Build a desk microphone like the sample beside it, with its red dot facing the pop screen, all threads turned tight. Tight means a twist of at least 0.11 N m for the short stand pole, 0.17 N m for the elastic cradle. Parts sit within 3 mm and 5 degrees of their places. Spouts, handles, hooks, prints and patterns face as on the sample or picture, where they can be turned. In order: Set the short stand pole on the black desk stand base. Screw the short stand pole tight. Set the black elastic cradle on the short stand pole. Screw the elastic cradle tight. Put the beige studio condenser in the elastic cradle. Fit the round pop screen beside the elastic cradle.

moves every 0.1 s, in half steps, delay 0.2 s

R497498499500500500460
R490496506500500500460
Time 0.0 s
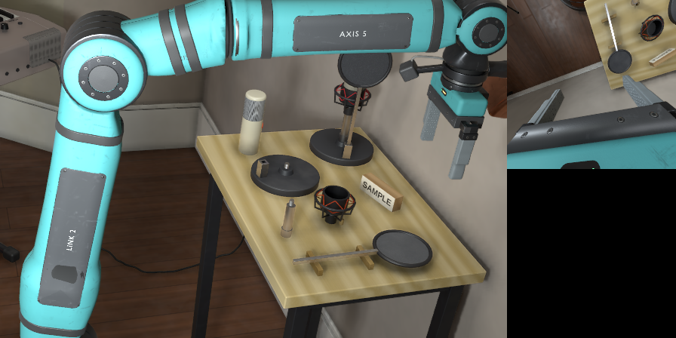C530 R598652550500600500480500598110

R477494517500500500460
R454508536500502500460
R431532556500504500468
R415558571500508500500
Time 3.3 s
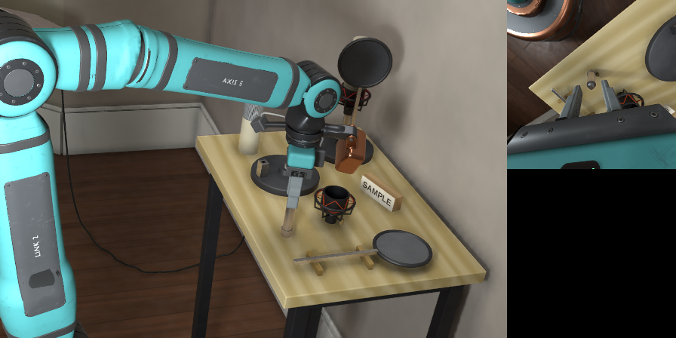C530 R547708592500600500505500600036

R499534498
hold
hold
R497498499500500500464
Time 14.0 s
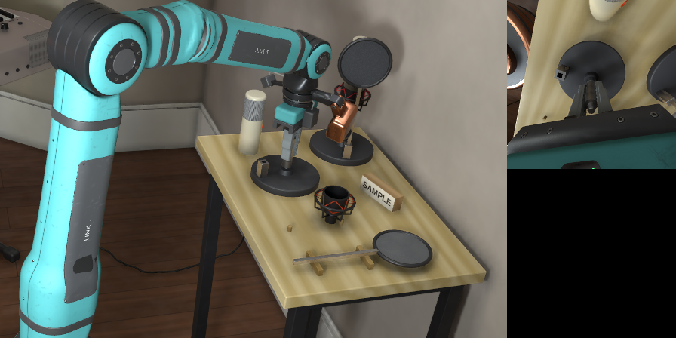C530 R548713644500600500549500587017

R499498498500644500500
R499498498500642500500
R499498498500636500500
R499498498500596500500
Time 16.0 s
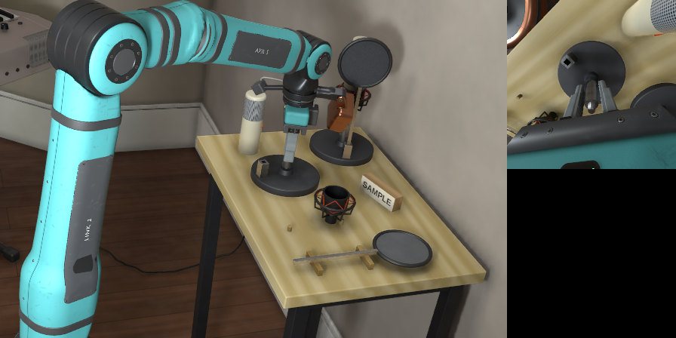C530 R548713644500600500504500600027

hold
R498496497500548500473
R498496497500594500500
R498498497500632500500
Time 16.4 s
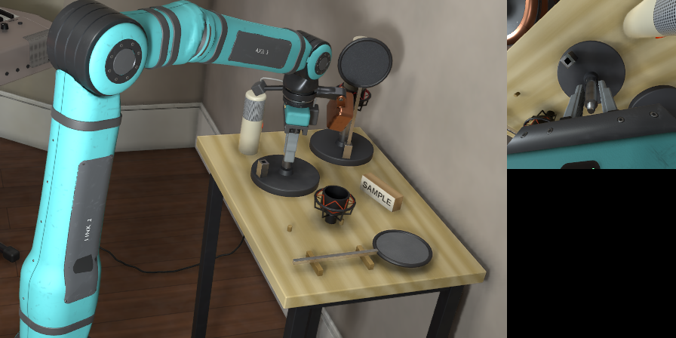C530 R548713645500600500500500600027

R499498498500642500500
R499498498500644500500
R499498498500644500500
R499498498500642500500
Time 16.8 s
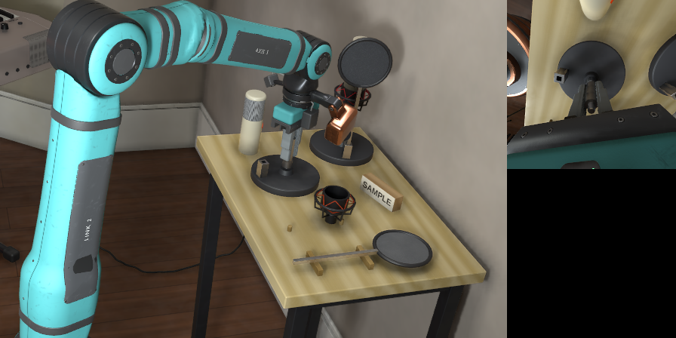C530 R548713644500600500566500575017

R499498498500642500500
R499498498500644500500
R499498498500636500500
R499498498500598500500
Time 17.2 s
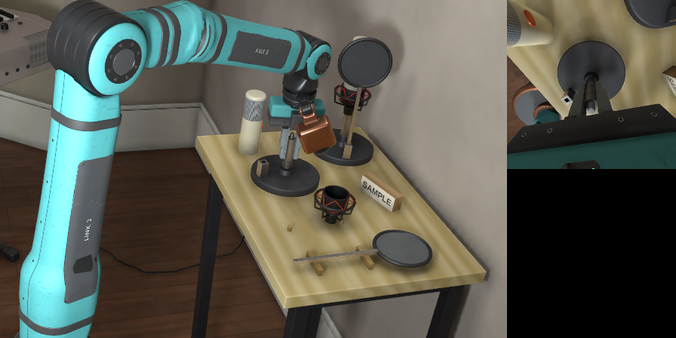C530 R548713644500600500599500512017

R499498498500552500500
hold
hold
hold
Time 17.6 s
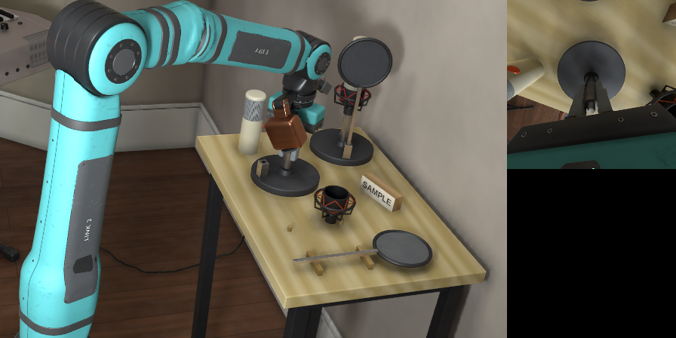C530 R548713644500600500587500450017

R499496498500492500510
R499496498500454500500
R499496498500408500500
R499498498500374500500
R499498498500360500500
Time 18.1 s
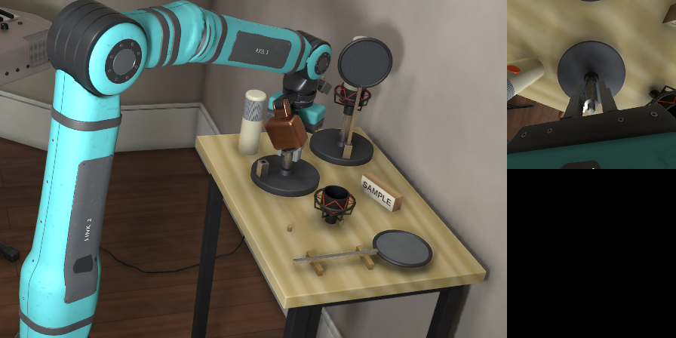C530 R548713644500600500588500452027

R499498498500356500500
R499496498500356500500
R499496498502356499500
R499498498502356499500
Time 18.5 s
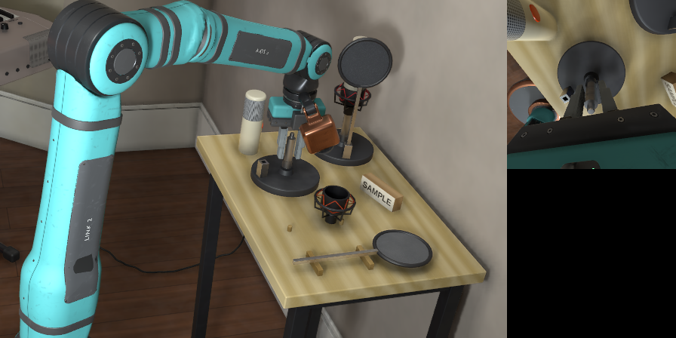C530 R548713644500600500598500519027

R498498497502356499500
R498498497500364500500
R498496497500404500500
R499496498500456500473
